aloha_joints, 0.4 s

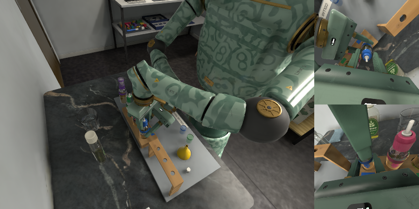R joints 53 9 -93 92 8 -88 116, 502 56 71, 87 17 -47, 20 -98 0, 36. L joints 82 17 -88 84 108 -104 -143, 503 56 131, 0 0 -100, 88 47 0, 38. Torso joints 321. Base. Camera 645 369 607, -35 -57 -74, -88 47 6
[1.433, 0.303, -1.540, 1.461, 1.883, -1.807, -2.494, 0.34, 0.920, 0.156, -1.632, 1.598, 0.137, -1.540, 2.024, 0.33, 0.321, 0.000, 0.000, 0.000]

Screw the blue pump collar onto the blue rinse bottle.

[1.484, 0.305, -1.617, 1.469, 1.897, -1.727, -1.705, 0.34, 0.918, 0.158, -1.632, 1.600, 0.132, -1.537, 2.028, 0.26, 0.321, 0.000, 0.000, 0.000]
